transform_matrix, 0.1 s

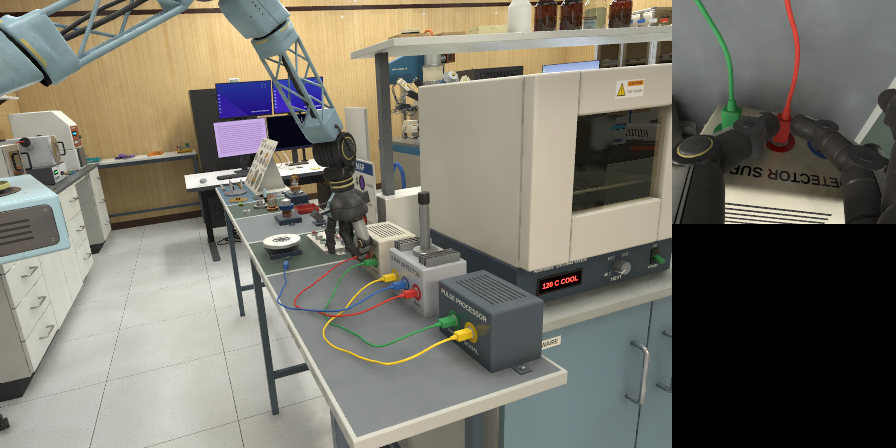R 819 29 915, 15 -3 -99, 19 98 -1, 8, tips 0 -16 174, 30 94 176, 0 15 177, -30 94 176. Camera 100 -828 1308, 59 76 -27, 78 -62 -8
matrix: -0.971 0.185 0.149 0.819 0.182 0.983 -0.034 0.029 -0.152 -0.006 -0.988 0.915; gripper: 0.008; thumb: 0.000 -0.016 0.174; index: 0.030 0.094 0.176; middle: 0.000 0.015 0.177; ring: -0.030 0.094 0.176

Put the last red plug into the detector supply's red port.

matrix: -0.971 0.182 0.154 0.828 0.180 0.983 -0.032 0.027 -0.158 -0.003 -0.988 0.914; gripper: 0.000; thumb: 0.000 0.016 0.156; index: 0.030 0.093 0.176; middle: 0.000 -0.033 0.144
